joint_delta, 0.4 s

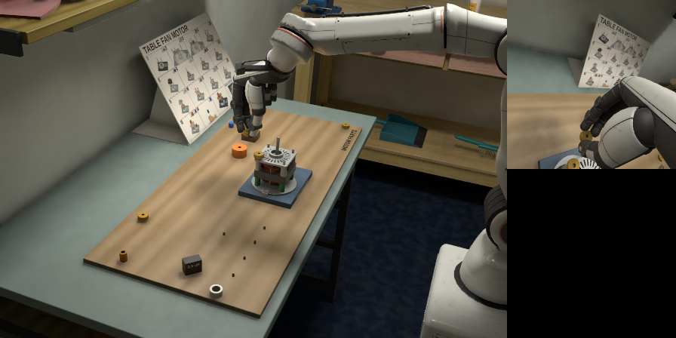R joints -6 6 95 -51 64 43, 667 -26 173, 3 -1 -100, 75 -66 3, 14, tips 21 48 177, 33 83 178, 9 84 178, -15 61 79, -31 59 72. Torso joints 335. Base. Camera 213 1103 766, 31 -81 -50, -92 -38 4

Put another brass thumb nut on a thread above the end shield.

R539377609529496434486t502513496i499494498m500494497r500500500l501500500 B500500500
